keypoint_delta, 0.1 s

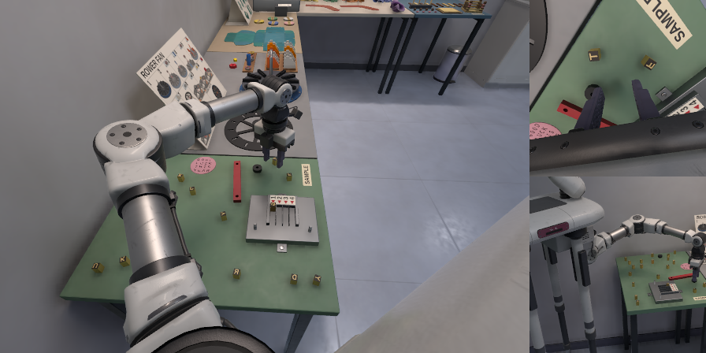R 26 509 562, 0 100 -2, 78 -1 -62, 40. Base. Camera 574, 0 72 69, 100 0 0

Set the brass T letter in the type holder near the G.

R501506535505500508495501496 B500500500
